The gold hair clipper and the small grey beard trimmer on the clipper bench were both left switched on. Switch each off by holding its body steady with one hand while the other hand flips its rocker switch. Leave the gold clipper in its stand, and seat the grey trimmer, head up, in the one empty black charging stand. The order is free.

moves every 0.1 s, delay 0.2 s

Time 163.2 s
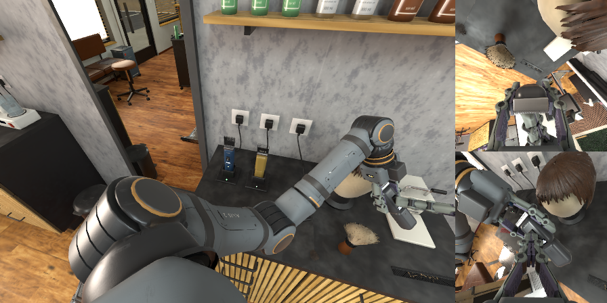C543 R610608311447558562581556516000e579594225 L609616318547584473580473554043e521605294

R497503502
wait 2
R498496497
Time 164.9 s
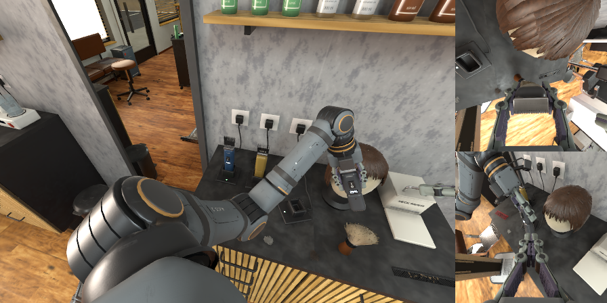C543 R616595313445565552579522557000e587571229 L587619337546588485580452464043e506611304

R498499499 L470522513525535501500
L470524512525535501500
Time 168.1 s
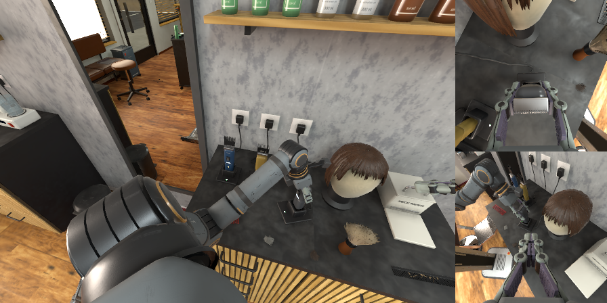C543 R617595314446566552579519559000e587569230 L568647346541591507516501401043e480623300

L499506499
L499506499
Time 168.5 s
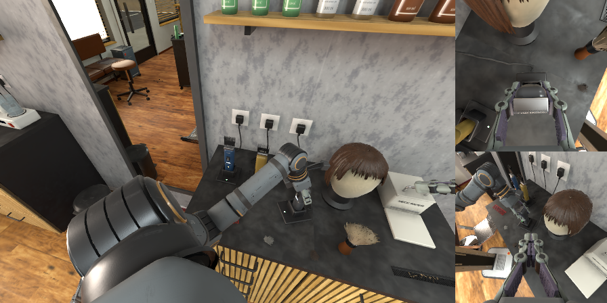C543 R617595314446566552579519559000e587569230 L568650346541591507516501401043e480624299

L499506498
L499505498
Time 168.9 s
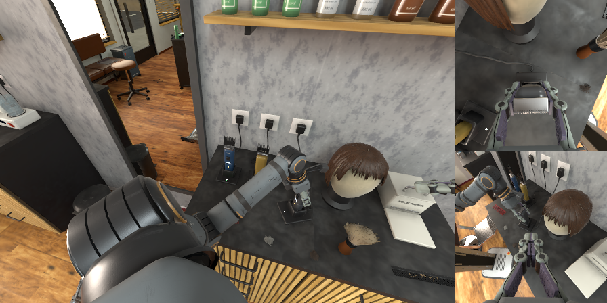C543 R617595314445566552579519559000e587569230 L568652346541591507516501401043e480624298

L499506499
L500506498
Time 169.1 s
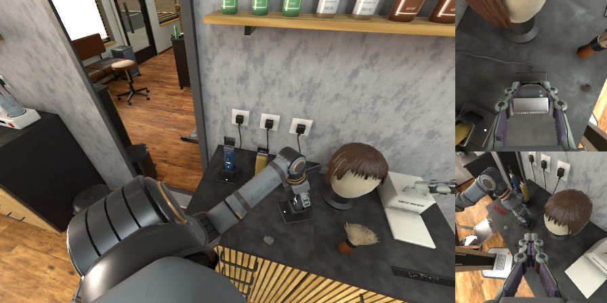C543 R617595314446566552579519559000e587569230 L568653346541591507516501401043e479624298

hold
L499498499
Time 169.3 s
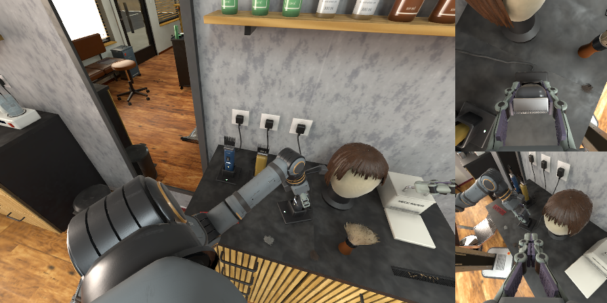C543 R617595314446566552579519559000e587569230 L568654347541591508516501401043e479624298

L499498499
hold
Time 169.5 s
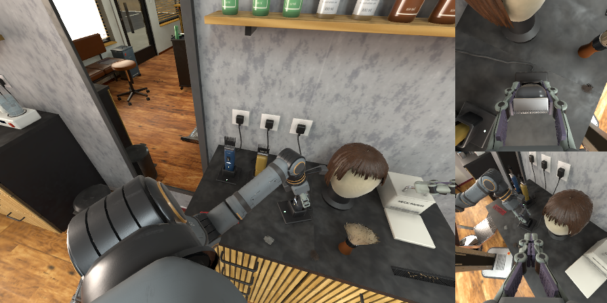C543 R617595314446566552579519559000e588569231 L568654347541591508516501401043e480624298

hold
hold
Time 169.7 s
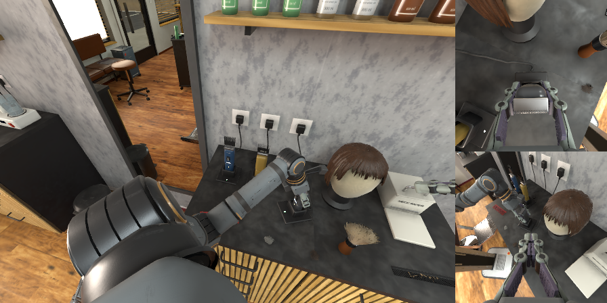C543 R617595314445566552579519559000e587569230 L568653346541591507516501401043e479624298

L499498498
L500499498500500500526
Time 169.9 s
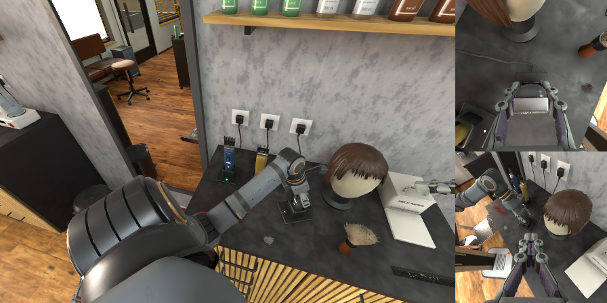C543 R617595314446566552579519559000e587569230 L568653346541591507516501401043e479624298

hold
hold
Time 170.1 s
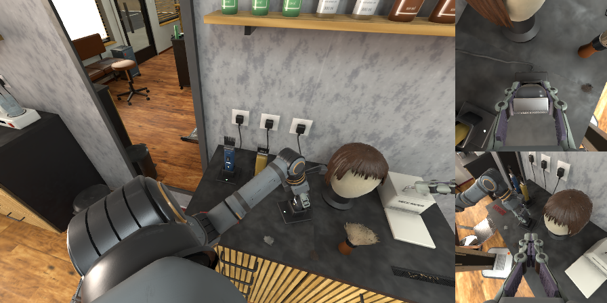C543 R617595314446566552579519559000e587569230 L568653346541591507516501401043e479624298

hold
hold
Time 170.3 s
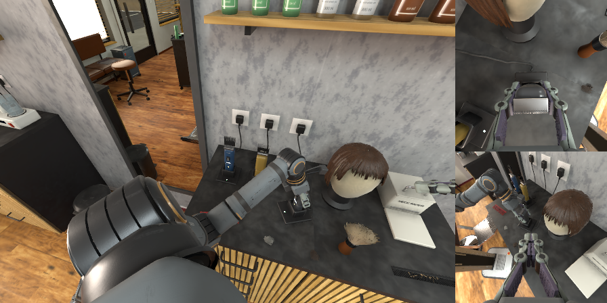C543 R617595314446566552579519559000e587569230 L568653346541591507516501401053e480624298

hold
hold
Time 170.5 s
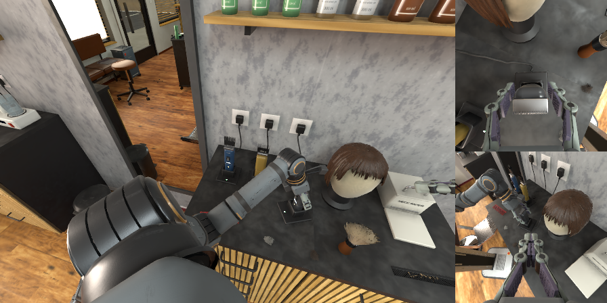C543 R617595314445566552579519559000e587569230 L568654346541591507516501401069e480624298

hold
hold
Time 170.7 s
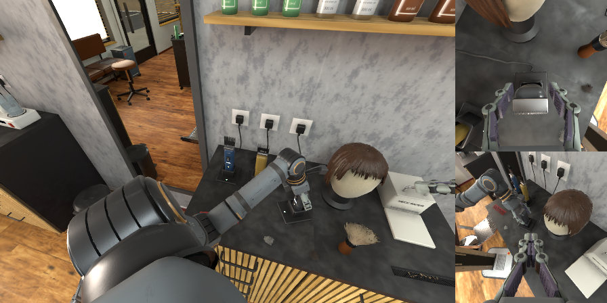C543 R617595314446566552579519559000e587569230 L568654346541591507516501401069e480624298

hold
hold
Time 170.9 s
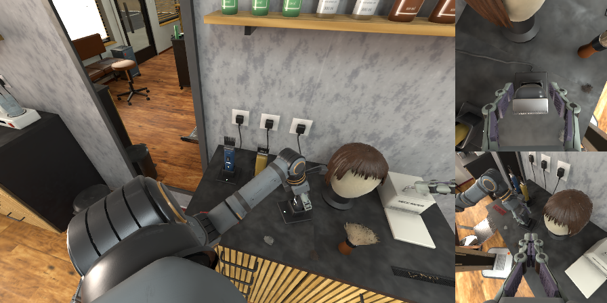C543 R617595314446566552579519559000e587569230 L568654346541591507516501401069e480624298

hold
L496491498
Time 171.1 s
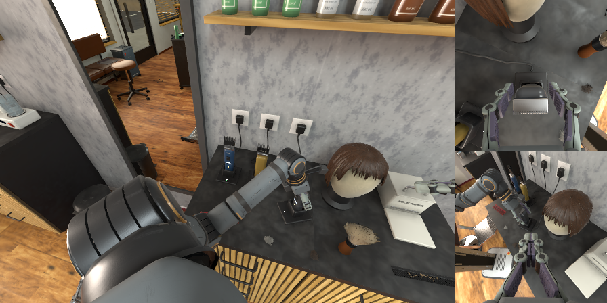C543 R617595314445566552579519559000e587569230 L568654346541591507516501401069e480624298

L492481497
L486467496
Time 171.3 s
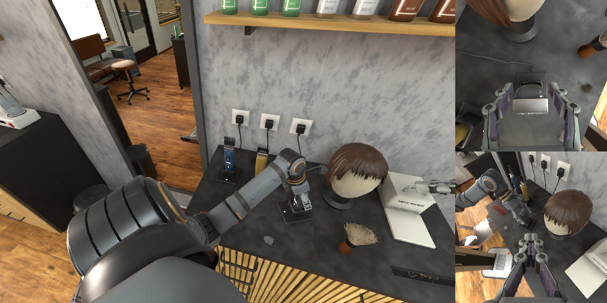C543 R617595314445566552579519559000e587569230 L568653346541591507516500401069e479624298

L481456496500499500511
L475450500501494500500
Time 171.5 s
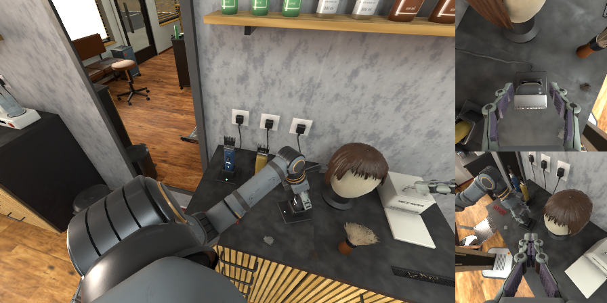C543 R617595314445566552579519559000e587569230 L566649346541591508516501401069e478624299

L471451505501487500500
L469461511502479499500
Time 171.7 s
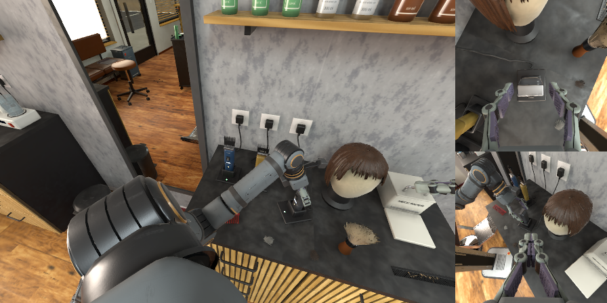C543 R617595314445566552579519559000e587569230 L563641346541591508518501402073e475622302

L468472516503472498500
L468481520503468497500
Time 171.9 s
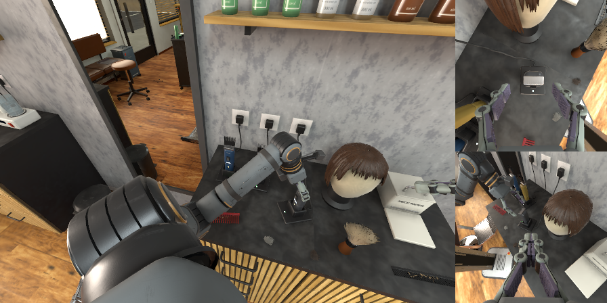C543 R617595314445566552579519559000e587569230 L558634347541590513528502404080e470620307

L467486522504467497500
L467488524504467497500
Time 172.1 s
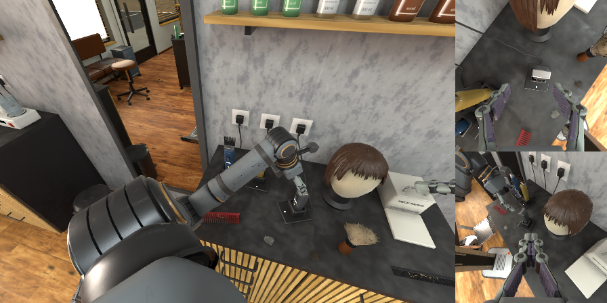C543 R617595314445566552579519559000e587569230 L553631350539590522544503410080e465618309

L467489526504467497500
L467490528504466496500
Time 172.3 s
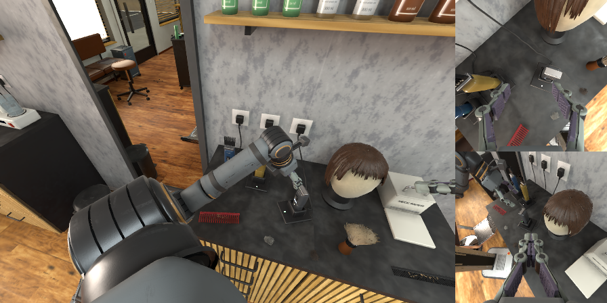C543 R617595314445566552579519559000e587569230 L548629354536588531560504420080e459616312

L468490531504466495500
L469491533505467495500
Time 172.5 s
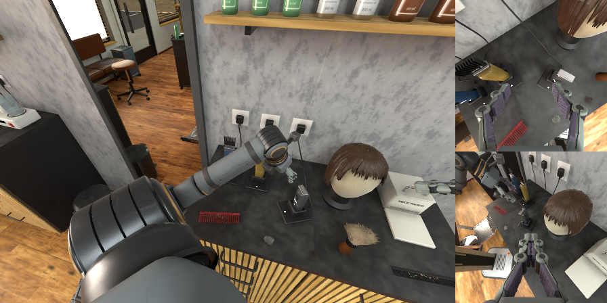C543 R617595314445566552579519559000e587569230 L541627360530587540577504436080e455613315

L472492534505469495500
L477494530504475496500
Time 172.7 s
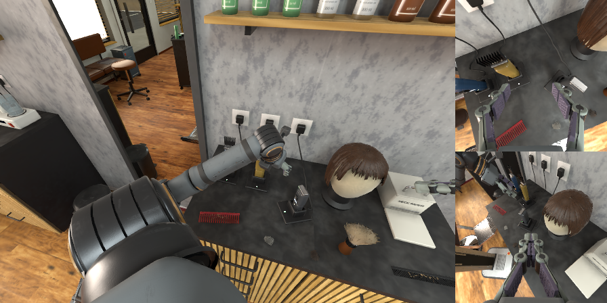C543 R617595314445566552579519559000e587569230 L538626364526585546585503447080e451609317

L483495523503481496500
L490496513502489498500
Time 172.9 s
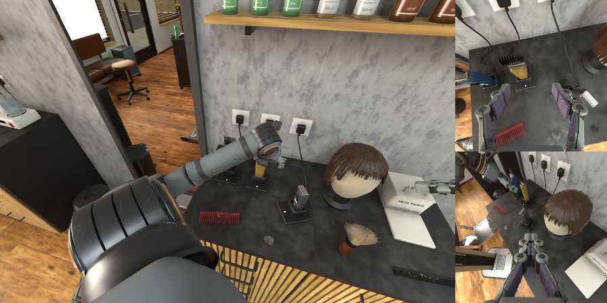C543 R617595314446566552579519559000e588569230 L534625370520583551592502462080e450607319

L494497506502494499500
hold
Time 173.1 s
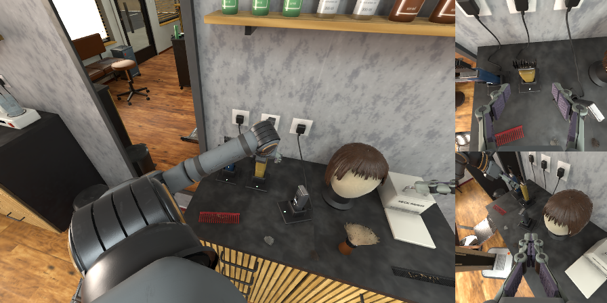C543 R617595314446566552579519559000e587569230 L532625373517582554595500470080e449606320

hold
L499499498500500500500
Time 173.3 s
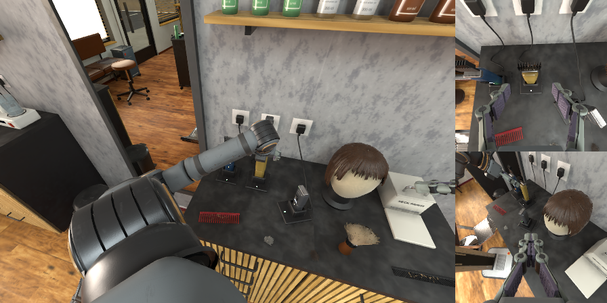C543 R617595314446566552579519559000e587569230 L531625374516582555596500471080e449606320

hold
hold
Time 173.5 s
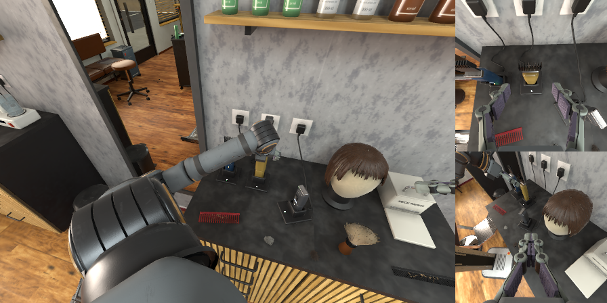C543 R617595314446566552579519559000e587569230 L531625374516582555596500471080e449606320

L501506503
L502514509
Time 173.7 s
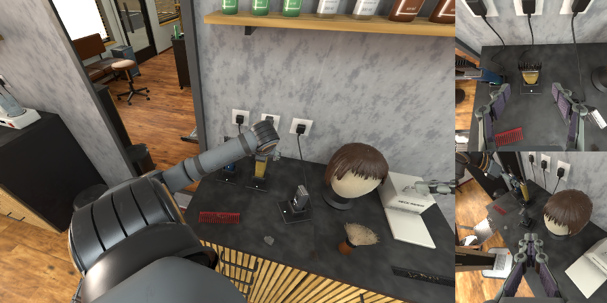C543 R617595314446566552579519559000e587569230 L531625374516582555596500471080e449606320

L504528518
L506537525
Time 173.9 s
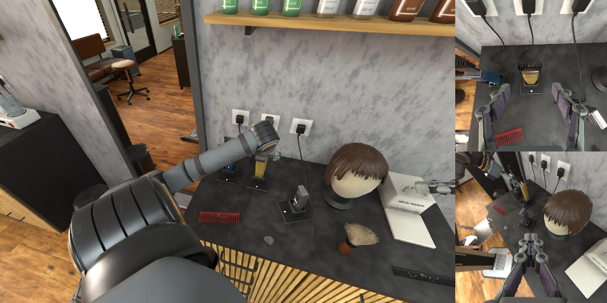C543 R617595314446566552579519559000e588569230 L532628376516582554596500471080e450607319

L507543528
L507541527
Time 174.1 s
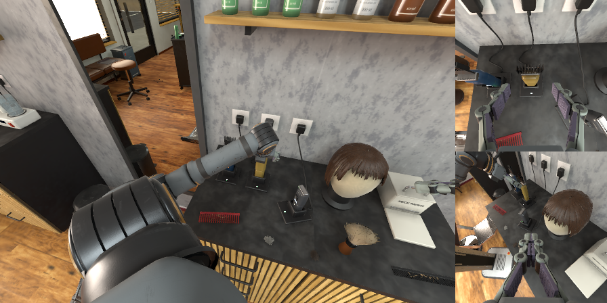C543 R617595314446566552579519559000e588569230 L533634380516582554596500472080e452610317

L505533521501500499500
L503523514
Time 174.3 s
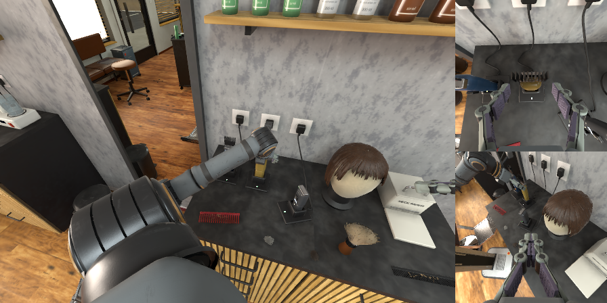C543 R617595314446566552579519559000e587569230 L534641384516583554596500472080e455612315

L502512507
hold
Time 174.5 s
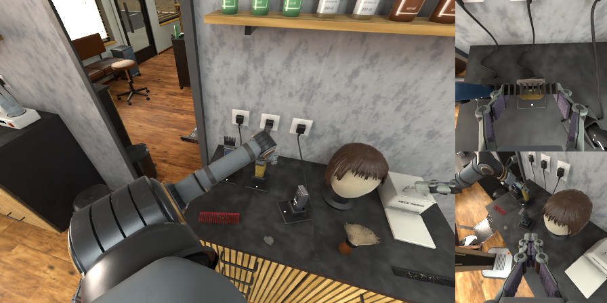C543 R617595314446566552579519559000e587569230 L535645387516582554596500472080e457614314

hold
L500499499500500500460
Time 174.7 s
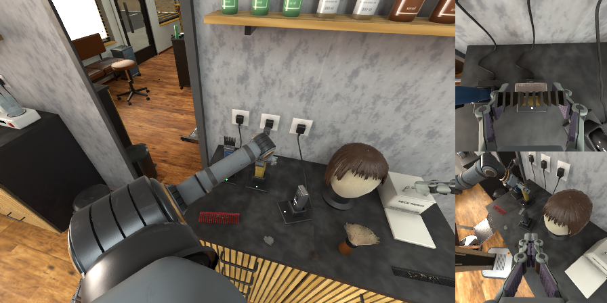C543 R617595314446566552579519559000e587569230 L535646388517582555596500472080e458614314

L500499498500500500460
L499499498500500500460
